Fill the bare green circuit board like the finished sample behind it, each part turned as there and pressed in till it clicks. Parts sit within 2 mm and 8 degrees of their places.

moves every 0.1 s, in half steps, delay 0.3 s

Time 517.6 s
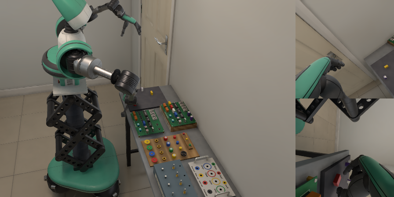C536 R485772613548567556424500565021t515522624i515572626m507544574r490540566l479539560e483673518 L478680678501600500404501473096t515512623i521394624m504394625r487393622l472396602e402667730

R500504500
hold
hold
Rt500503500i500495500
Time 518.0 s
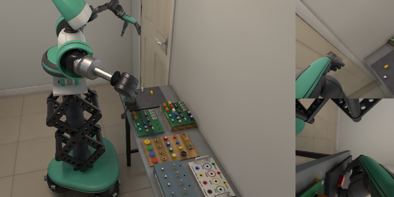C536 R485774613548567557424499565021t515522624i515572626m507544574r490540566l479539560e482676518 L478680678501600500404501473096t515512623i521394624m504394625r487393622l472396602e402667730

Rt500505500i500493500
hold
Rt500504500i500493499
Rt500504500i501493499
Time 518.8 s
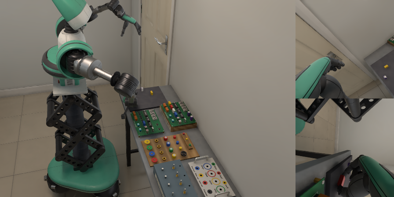C536 R485774613548567557424499565013t515526625i515564626m507544574r490540566l479539560e482676518 L478680678501600500404501473096t515512623i521394624m504394625r487393622l472396602e402667730

Rt501513497i502488496m500500497r500500497l501501497
Rm500500497r500500497
Rm500500497l500500498
Rt501512497m500500497r500500497l500500498
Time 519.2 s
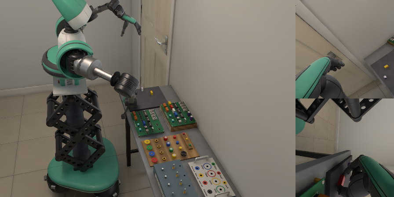C536 R485774613548567557424499565012t515527624i516563626m507544571r490540563l479539557e482676518 L478680678501600500404501473096t515512623i521394624m504394625r487393622l472396602e402667730

hold
R498496500m500500497r500501497l500501498
R498492500
R500486500m500500497l500501498e494496488
R500482500r500501499e492494484
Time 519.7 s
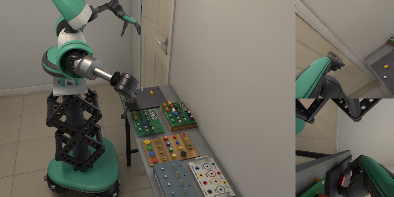C536 R485774613548567557424499565012t515526624i516563625m507544567r490540559l479540554e482676518 L478680678501600500404501473096t515512623i521394624m504394625r487393622l472396602e402667730

R500482498498500500500e494492488
R502484498498500502500e498488492
R506486492494504506500m500501499r499501499l500501499
R508486488488508512500
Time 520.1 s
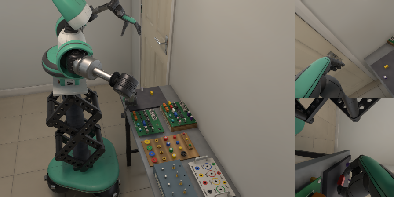C536 R485772613548567557424499565012t515526624i515563625m507544564r490541557l478541552e481675516 L478680678501600500404501473096t515512623i521394624m504394625r487393622l472396602e402667730

R510486486482508516500
R508490486482508518500e514456522
R506492488484508516500e506470512
R506494488484508516500e502480504
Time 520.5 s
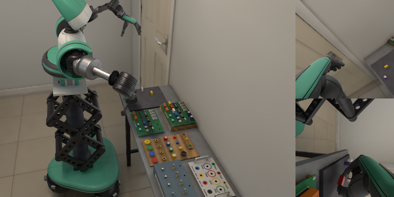C536 R486769611547571552426499567012t515526624i515563625m507545563r490542556l478542551e481671515 L478680678501600500404501473096t515512623i521394624m504394625r487393622l472396602e402667730

R508494488484508516500e502482504
R510496488484510516500e502486504
R510494488486510518500e502484506
R508496486484510520500e504486510
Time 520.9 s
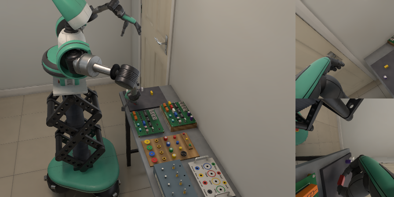C536 R487768608540582541429499571012t515527624i515563625m507545563r490542556l478542551e483664518 L478680678501600500404501473096t515512623i521394624m504394625r487393622l472396602e402667730

R510496484484510520500e504484510
R512496482482512522500e504484510
R516496478476514530500e508480520
R520498472471518538500e510488524
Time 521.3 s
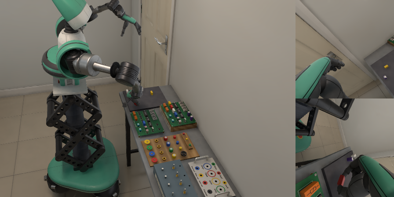C536 R489767605532590529434499575012t515527624i515563625m507545563r490542556l478542551e484661519 L478680678501600500404501473096t515512623i521394624m504394625r487393622l472396602e402667730

R522498468469520544500e510500522
R524498468471520546500e508514516
R524500468471520546500e508528514
R525502466473520548500e508538514
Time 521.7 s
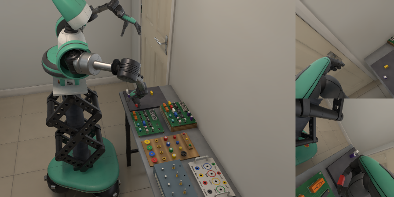C536 R491767600515598512442499581012t515527624i515563625m507545563r490542556l478542551e485658522 L478680678501600500404501473096t515512623i521394624m504394625r487393622l472396602e402667730

R523504466475520548500e508548516
R523506466477518550500e504558516
R522508468479518550500e504566524
R518510470481518548500e502570528
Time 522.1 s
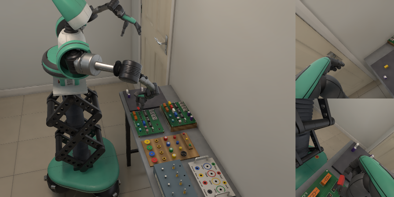C536 R495767592484598492454500589012t515527624i515563625m507545563r490542556l478542551e486663525 L478680678501600500404501473096t515512623i521394624m504394625r487393622l472396602e402667730

R514510476485516540500e500564526
R510510482490512530500e498554524
R506510490494506520500e496538520
R504506496496502510500
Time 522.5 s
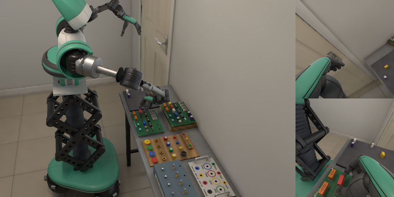C536 R499768586450585483466499594012t515527624i515563625m507545563r490542556l478542551e487676530 L478680678501600500404501473096t515512623i521394624m504394625r487393622l472396602e402667730

R502502498498502504500
hold
R500500500500500500500
hold
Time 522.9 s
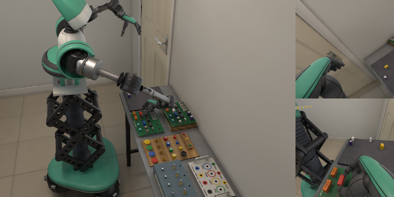C536 R500770583436575482472499596012t515527624i515563625m507545563r490542556l478542551e487684534 L478680678501600500404501473096t515512623i521394624m504394625r487393622l472396602e402667730

Rt502513497i501489497r500501499
hold
R498500498498500500500
R498504496496500502500
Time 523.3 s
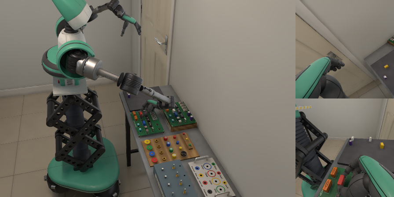C536 R500770583435574482472500596012t515527624i515563625m507545563r490542556l478542551e487685534 L478680678501600500404501473096t515512623i521394624m504394625r487393622l472396602e402667730

R498508496496502502500
R498508500
R500506500
R500506500
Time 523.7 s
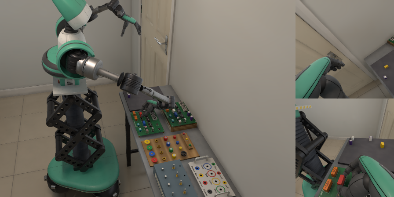C536 R500770582435574481472501596012t516527624i515563626m507545563r490543556l478542551e487685534 L478680678501600500404501473096t515512623i521394624m504394625r487393622l472396602e402667730

hold
hold
hold
R498498500t500509498i501491498
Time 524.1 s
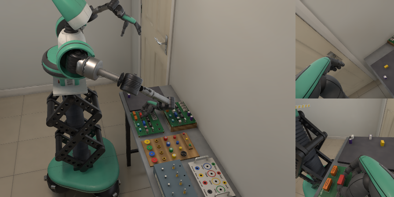C536 R500772582435573480473502596012t516527624i515563626m507545563r490543556l478542551e487686535 L478680678501600500404501473096t515512623i521394624m504394625r487393622l472396602e402667730

Rt500503499i500497499
Rt500499500i500501500
Ri500501500
Rt501498500i500502500
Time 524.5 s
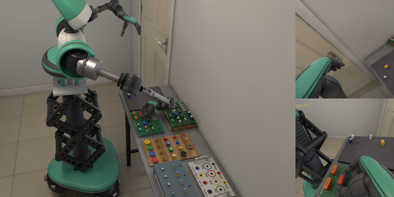C536 R499772582435573480473501596012t516527624i515564626m507545563r490543556l478542551e487686535 L478680678501600500404501473096t515512623i521394624m504394625r487393622l472396602e402667730

Rt501498500i500502500
Rt500496500i500506500m500500502r500499501l500499501
Rm500499506r500499502
Rt499499500m500498507r500499505l501498505
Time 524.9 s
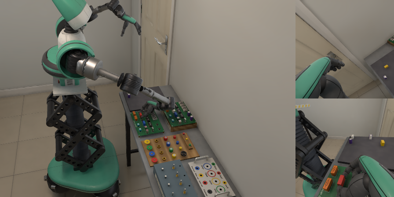C536 R499772582435573480473501596016t516524624i515566626m507545563r490543556l478542551e487686535 L478680678501600500404501473096t515512623i521394624m504394625r487393622l472396602e402667730

Rt499501500m499499508r500499504l501499504
Rr500499507l501498506
Rm500500502e496512494
Ri500499500m500500502r500499505l500499504e490524486
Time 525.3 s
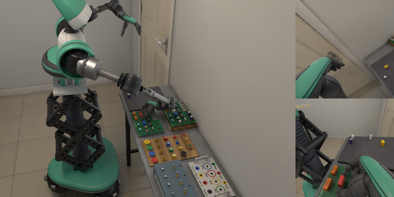C536 R499772582435573480473501596021t516522624i515571626m507543569r490541559l478540553e487686535 L478680678501600500404501473096t515512623i521394624m504394625r487393622l472396602e402667730

Rm500500502r500500502e484532482
Re482534482
Re482536486
Re482536488
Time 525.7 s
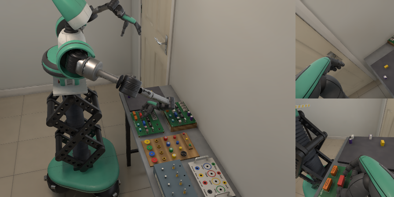C536 R499772582435573480473501596019t515523624i515571626m506543573r490540565l478539559e486688534 L478680678501600500404501473096t515512623i521394624m504394625r487393622l472396602e402667730

Re482534490
Re482536494
Re480536498
Re480536500
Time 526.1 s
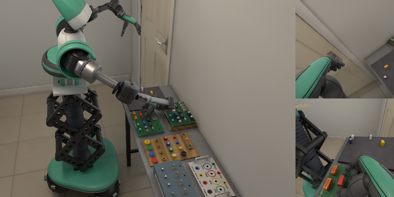C536 R499772582435573480473502596019t515523624i515571626m506543574r490540566l478539559e482695530 L478680678501600500404501473096t515512623i521394624m504394625r487393622l472396602e402667730

R498500502e480536504
Re480536506
Re480536508
Re480536512
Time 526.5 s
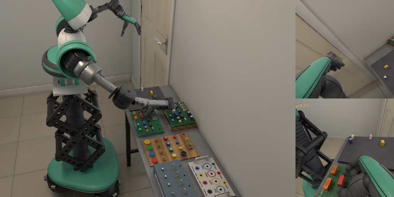C536 R500772582435573480473502596019t515523624i515571626m506543574r490540566l478539559e478702529 L478680678501600500404501473096t515512623i521394624m504394625r487393622l472396602e402667730

Re480536514
R498498500500498502500e480534518
R498498500e482528518
R500490500
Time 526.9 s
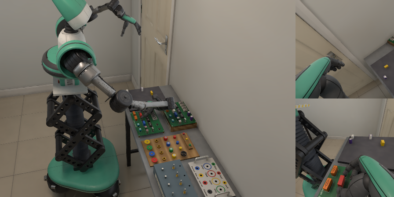C536 R499772582435573480473502596019t515523624i515571626m506543574r490540566l478539559e473709531 L478680678501600500404501473096t515512623i521394624m504394625r487393622l472396602e402667730

R500482500
R500474498
R498474500
R500482500502504498500
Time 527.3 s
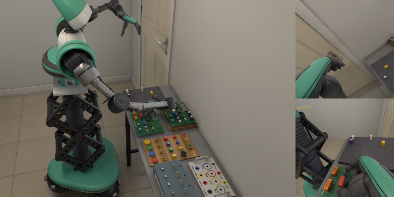C536 R499771582435573480472502596019t515523624i515571626m506543574r490540566l478539559e470714533 L478680678501600500404501473096t515512623i521394624m504394625r487393622l472396602e402667730

R500492500502508498500
R500494498502516494500
R500492498502526490500
R500490494502538484500
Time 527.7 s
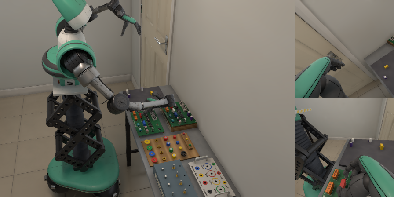C536 R499767582435574481474501597019t515523624i515571626m506543574r490540566l478539559e470714531 L478680678501600500404501473096t515512623i521394624m504394625r487393622l472396602e402667730

R500490494502548480500
R502490494502554478500
R502490496500554476500
R504490498498554476500
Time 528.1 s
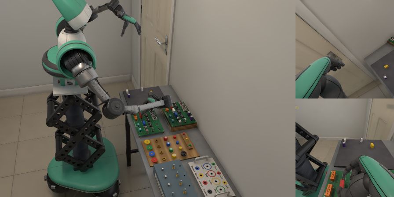C536 R500765582439579495494501600019t515523624i515571626m506543574r490540566l478539559e464714522 L478680678501600500404501473096t515512623i521394624m504394625r487393622l472396602e402667730

R504492500496554478500
R504494500494554478500e445476445
R504498500492550480500
R504498506492542482500e458494475
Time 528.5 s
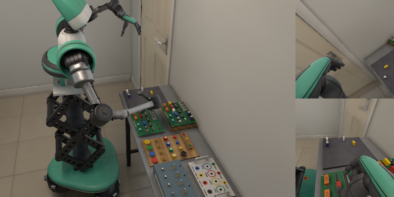C536 R501764583455588515531500595019t515523624i515571626m506543574r490540566l478539559e452711505 L478680678501600500404501473096t515512623i521394624m504394625r487393622l472396602e402667730

R504498510494532486500e438550517
R502500508494530488500e401612573
R502504500490536488500e376636622
R502508498486544488500e376620652
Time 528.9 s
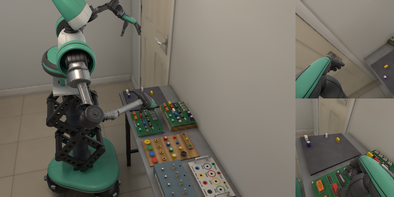C536 R502763584474594522560498580019t515523624i515571626m506543574r490540566l478539559e442707496 L478680678501600500404501473096t515512623i521394624m504394625r487393622l472396602e402667730

R502510500482548488500e387588668
R500510504480552488500e399558676
R500508504482544490500e424530649
R498504502490526496500e459510587
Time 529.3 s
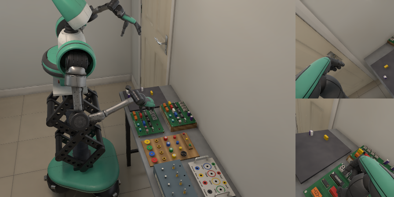C536 R504764584489597521579496561019t515523624i515571626m506543574r490540566l478539559e420730516 L478680678501600500404501473096t515512623i521394624m504394625r487393622l472396602e402667730

hold
R500502502498500500500
R500502502
hold
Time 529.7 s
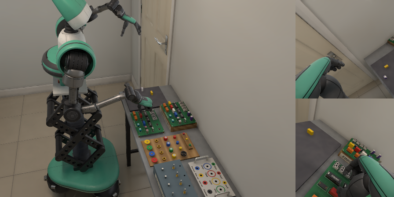C536 R504765584499599514592496540019t515523624i515571626m506543574r490540566l478539559e405737543 L478680679501600500404501473096t515512623i521394624m504394625r487393622l472396602e402667730

hold
hold
hold
R500504500
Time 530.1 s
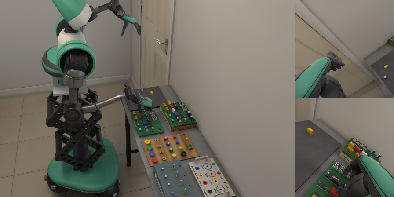C536 R504765584499599513592496540019t515523624i515571626m506543574r490540566l478539559e405737544 L478680678501600500404501473096t515512623i521394624m504394625r487393622l472396602e402667730

R500510500
R498516498
R498520498
R498520498
